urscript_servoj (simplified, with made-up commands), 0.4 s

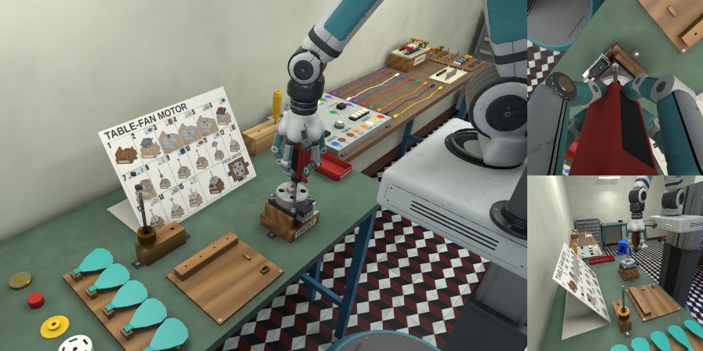R joints -24 14 134 -1 32 36, 397 149 225, 0 -1 -100, 98 -19 0, 41, tips 0 -27 147, 24 -8 146, 16 22 146, -18 25 146, -27 -9 146. Torso joints 798. Base. Camera -83 823 761, 54 -62 -57, -73 -68 4
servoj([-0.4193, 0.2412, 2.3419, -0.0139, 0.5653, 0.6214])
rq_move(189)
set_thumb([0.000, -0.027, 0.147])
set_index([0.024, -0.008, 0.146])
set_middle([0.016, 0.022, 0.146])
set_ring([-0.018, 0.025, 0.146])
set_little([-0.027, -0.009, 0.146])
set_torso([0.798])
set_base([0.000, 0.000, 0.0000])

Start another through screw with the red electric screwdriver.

servoj([-0.4167, 0.2433, 2.3452, -0.0019, 0.5572, 0.6094])
rq_move(213)
set_thumb([0.000, 0.004, 0.127])
set_index([-0.017, 0.002, 0.112])
set_middle([0.001, -0.012, 0.122])
set_ring([0.002, -0.005, 0.122])
set_little([0.012, -0.005, 0.120])
set_base([0.000, 0.000, -0.0001])
